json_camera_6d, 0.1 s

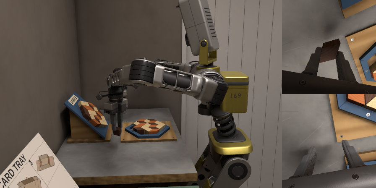R -94 89 1638, 11 97 23, 6 22 -97, 54. L -108 147 1304, 2 97 22, 58 -19 79, 32. Base. Camera 538, -2 -97 -23
{"right": {"position": [-0.094, 0.089, 1.638], "rotation": [0.992, -0.121, 0.032, 0.059, 0.223, -0.973], "gripper": 0.054}, "left": {"position": [-0.108, 0.147, 1.304], "rotation": [-0.813, -0.111, 0.571, 0.582, -0.194, 0.790], "gripper": 0.032}, "base": [0.000, 0.000, 0.000]}

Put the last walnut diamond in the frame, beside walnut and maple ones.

{"right": {"position": [-0.126, 0.090, 1.652], "rotation": [0.995, -0.094, 0.039, 0.059, 0.222, -0.973], "gripper": 0.054}, "left": {"position": [-0.079, 0.141, 1.332], "rotation": [-0.890, -0.084, 0.448, 0.455, -0.217, 0.864], "gripper": 0.029}, "base": [0.000, 0.000, 0.000]}
